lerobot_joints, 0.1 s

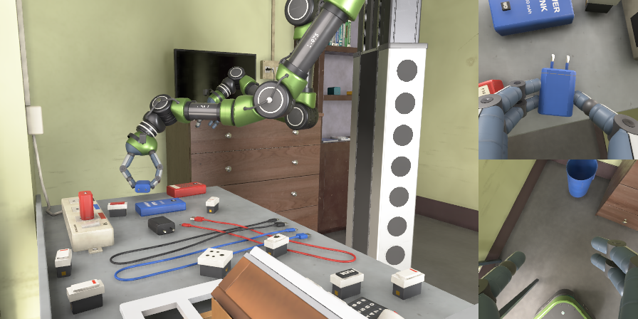R joints 45 -4 127 46 -95 89, 443 -448 903, 41 -26 -87, -62 -79 -6, 82, tips 0 -50 145, 12 49 146, -12 49 146. L joints -26 27 64 -39 -67 -149, 639 75 767, -3 38 -93, 100 10 1, 35, tips 0 24 144, 12 -28 146, -12 -27 146. Torso joints 578. Base. Camera 481 1159 1003, -11 -98 -16, -99 11 0
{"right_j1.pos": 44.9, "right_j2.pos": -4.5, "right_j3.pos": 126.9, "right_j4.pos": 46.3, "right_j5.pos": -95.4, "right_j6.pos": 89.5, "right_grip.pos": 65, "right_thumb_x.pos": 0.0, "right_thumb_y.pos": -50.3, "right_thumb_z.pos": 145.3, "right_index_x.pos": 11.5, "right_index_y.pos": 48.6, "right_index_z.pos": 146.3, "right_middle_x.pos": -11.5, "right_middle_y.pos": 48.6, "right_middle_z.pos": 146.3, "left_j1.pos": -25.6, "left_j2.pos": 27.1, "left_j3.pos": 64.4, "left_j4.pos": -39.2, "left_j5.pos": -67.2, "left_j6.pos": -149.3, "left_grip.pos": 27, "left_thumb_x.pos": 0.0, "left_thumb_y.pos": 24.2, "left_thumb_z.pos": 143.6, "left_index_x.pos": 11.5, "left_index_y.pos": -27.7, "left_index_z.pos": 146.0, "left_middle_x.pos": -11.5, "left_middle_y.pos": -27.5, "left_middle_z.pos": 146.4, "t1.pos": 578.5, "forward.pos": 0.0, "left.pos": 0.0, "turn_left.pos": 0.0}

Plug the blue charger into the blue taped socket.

{"right_j1.pos": 44.9, "right_j2.pos": -4.5, "right_j3.pos": 126.9, "right_j4.pos": 46.3, "right_j5.pos": -95.4, "right_j6.pos": 89.5, "right_grip.pos": 65, "right_thumb_x.pos": 0.0, "right_thumb_y.pos": -50.5, "right_thumb_z.pos": 145.3, "right_index_x.pos": 11.5, "right_index_y.pos": 48.9, "right_index_z.pos": 146.3, "right_middle_x.pos": -11.5, "right_middle_y.pos": 48.9, "right_middle_z.pos": 146.3, "left_j1.pos": -25.6, "left_j2.pos": 26.9, "left_j3.pos": 65.4, "left_j4.pos": -39.0, "left_j5.pos": -67.9, "left_j6.pos": -149.9, "left_grip.pos": 16, "left_thumb_x.pos": 0.0, "left_thumb_y.pos": -16.9, "left_thumb_z.pos": 118.9, "left_index_x.pos": 11.5, "left_index_y.pos": 11.3, "left_index_z.pos": 128.0, "left_middle_x.pos": -11.5, "left_middle_y.pos": 12.6, "left_middle_z.pos": 128.5, "t1.pos": 578.5, "forward.pos": 0.0, "left.pos": 0.0, "turn_left.pos": 0.0}
